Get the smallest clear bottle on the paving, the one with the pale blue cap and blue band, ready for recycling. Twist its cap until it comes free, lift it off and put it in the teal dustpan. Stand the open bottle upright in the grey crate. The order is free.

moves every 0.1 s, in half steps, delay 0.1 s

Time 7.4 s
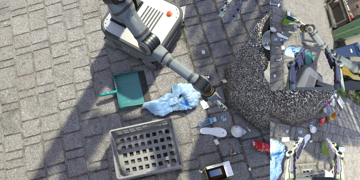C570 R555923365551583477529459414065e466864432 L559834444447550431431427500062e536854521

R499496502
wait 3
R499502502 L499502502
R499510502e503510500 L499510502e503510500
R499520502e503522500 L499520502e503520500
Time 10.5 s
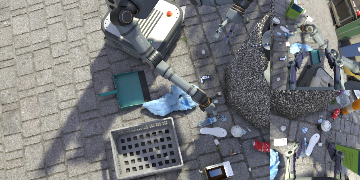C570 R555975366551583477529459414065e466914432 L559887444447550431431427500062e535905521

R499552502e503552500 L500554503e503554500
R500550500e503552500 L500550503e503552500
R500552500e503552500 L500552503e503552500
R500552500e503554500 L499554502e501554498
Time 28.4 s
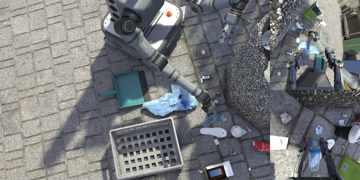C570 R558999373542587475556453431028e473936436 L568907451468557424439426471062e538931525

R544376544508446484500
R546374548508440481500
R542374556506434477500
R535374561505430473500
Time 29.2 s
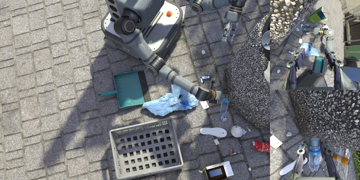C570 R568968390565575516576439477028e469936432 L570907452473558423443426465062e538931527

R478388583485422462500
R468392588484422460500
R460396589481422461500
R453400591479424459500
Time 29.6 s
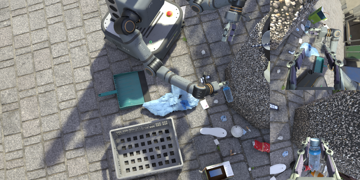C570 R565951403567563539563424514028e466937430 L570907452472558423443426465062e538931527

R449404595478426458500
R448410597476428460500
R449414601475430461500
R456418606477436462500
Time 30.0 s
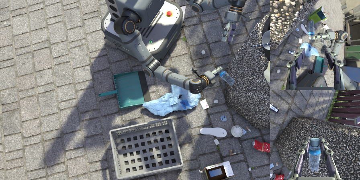C570 R557936419561555557533417544028e463939430 L570907452472558423443426465062e538931527

R469422612482450472500
R484428612488466480500
R502440601
R512454583
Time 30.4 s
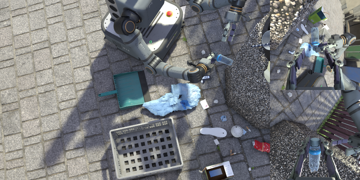C570 R552924436553553566507419558028e466940434 L570907452472558423443426465062e538931527

R513472553
R508484528
hold
hold
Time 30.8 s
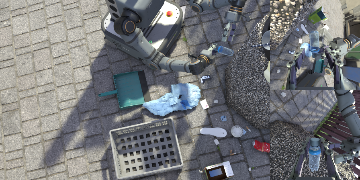C570 R554920444552552568505419559028e471941441 L570907452473558423443426465062e538931527

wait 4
R500500503
hold
hold
hold
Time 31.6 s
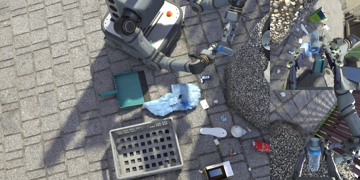C570 R554920445552552568505419558028e471941441 L570907452473558423443426465062e538931527

L494512485500498500494
L487526468502498501500
L483536457
L482536456500498503500
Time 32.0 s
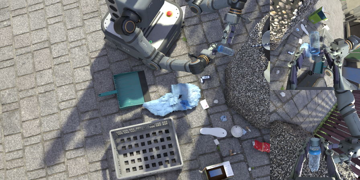C570 R554920445552552568505419558028e471941441 L569909449473558423443426464056e536932526

L485532462
L486528467
L489518475
L493512484
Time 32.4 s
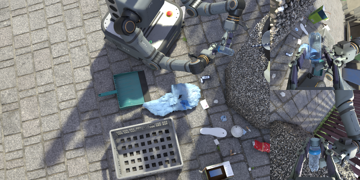C570 R554920445552552568505419558028e471941441 L566915443473558423444425463056e531934522

L496506492
hold
hold
L499498502500500500474
hold
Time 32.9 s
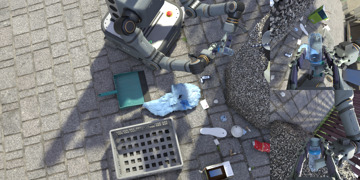C570 R554920445552552568505419558028e471941441 L566916441473558423444425463056e529934520

hold
hold
L500498500
hold
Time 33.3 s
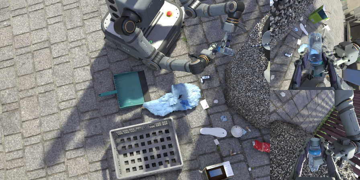C570 R554920445552552568505419558028e471941441 L566916441473558423444425463037e529934520

hold
hold
L500498500500498500495
hold
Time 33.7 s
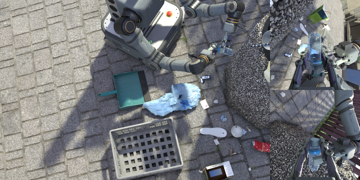C570 R554920445552552568505419558028e471941441 L566916441473558423444425463034e529934520

R500498503500500500522
hold
L499498502500500500500
hold
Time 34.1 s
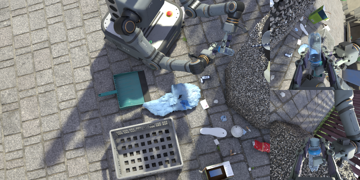C570 R554920445552552568505419558037e471941441 L566916441473558423445426463034e529934520

hold
hold
R495496496
R491490489
R483482480502506504500
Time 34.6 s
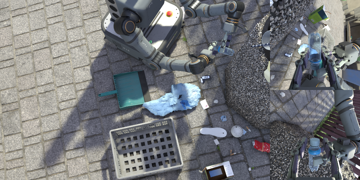C570 R554920445552552568505419558050e471941441 L566916441473558423444426463034e529934520

R479474472508514515500
R477472468517530530500 L500500500502494507500
R479470469530546546500 L498504499507484519500
R482472472538560558500 L497508497513472534500
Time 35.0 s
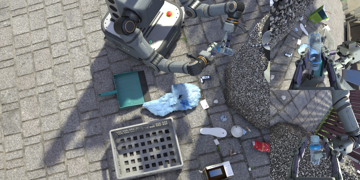C570 R551916441553553566515417554050e469939436 L566916441473558423445425463034e529934520

R484474476542568562500 L496508499520458551500
R487476478545572561500 L496506499525450560500
R490478481548574558500 L496506499527444567500
R491480482551576558500 L497506497529442568500
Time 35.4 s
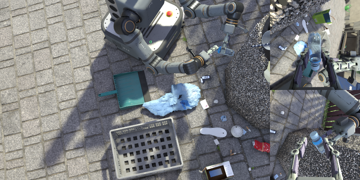C570 R548912436557557558556420523050e468938433 L565918441474559424473420447034e528935520

R492482485552578554500 L497506497529440571500
R493482486553578552500 L497506497528440570500
R495482488556580549500 L498506499528438570500
R496482489557580545500 L496508499524442565500
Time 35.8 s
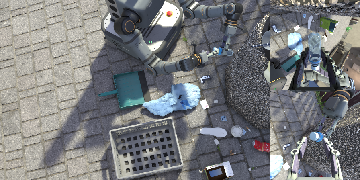C570 R547910433562561549577442473050e467937431 L565919440475562425524429434034e527934519

R498484490558580543500 L496508499522450555500
R498486493559580539500 L496506499515464541500
R501490496560580537500
R512500502555574531500
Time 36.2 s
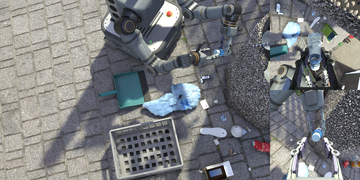C570 R546907432567563540564477427050e467937431 L564920440477563426563452439034e525935518

R528518510545558524500 L500500500
R537528515533538517500
R534528515
R524518512507508504467 L499498502500500500490
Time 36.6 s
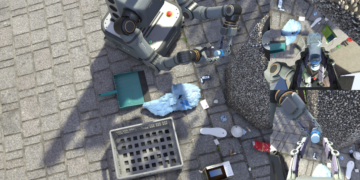C570 R550909432570563533536508407050e470939437 L564921440477563426567456441034e525935518

hold
hold
hold
hold
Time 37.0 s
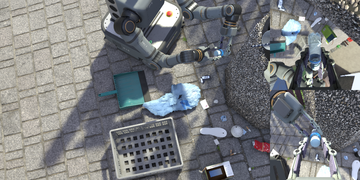C570 R553912434570563532532512406035e472940441 L564921440477563426567456441033e525935518

hold
hold
hold
hold
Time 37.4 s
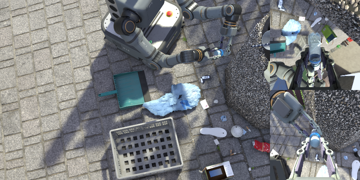C570 R553912434570563532532512406028e472940441 L564921440477563426567456441033e525935518

hold
R499498502490490494500
R499498502478480489500
R499498502460464482500
R499498502445450475500
